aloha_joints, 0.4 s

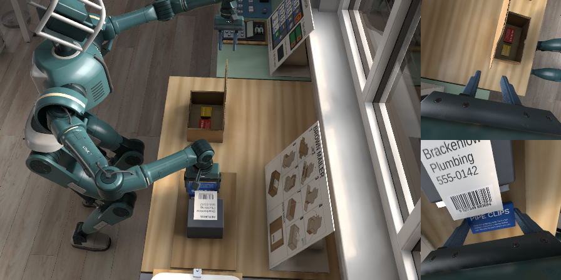R joints 80 52 -78 83 -97 92 -61, 523 -329 53, 1 0 -100, -100 -2 -1, 93. L joints 95 29 -61 52 94 -108 -62, 588 219 249, 0 -36 -93, -100 -1 0, 44. Torso joints 266. Base. Camera 570 -1286 1417, -2 66 -75, 100 5 2
[1.653, 0.515, -1.069, 0.904, 1.644, -1.888, -1.084, 0.40, 1.390, 0.916, -1.363, 1.455, -1.687, 1.613, -1.066, 0.85, 0.266, 0.000, 0.000, 0.000]

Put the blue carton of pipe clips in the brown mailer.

[1.652, 0.515, -1.069, 0.905, 1.644, -1.888, -1.084, 0.40, 1.416, 0.913, -1.353, 1.454, -1.675, 1.647, -1.065, 0.83, 0.266, 0.000, 0.000, 0.000]
